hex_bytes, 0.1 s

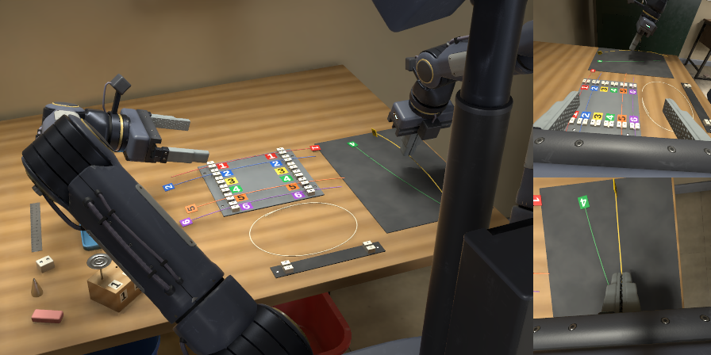R 268 753 1250, -12 94 33, 94 1 33, 1. L -139 667 1142, 89 31 33, 35 -1 -94, 110. Base. Camera 807, -1 55 84, 100 1 0

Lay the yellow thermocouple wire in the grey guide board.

8097D77FA8028027D3F43800800800800800800000800800800
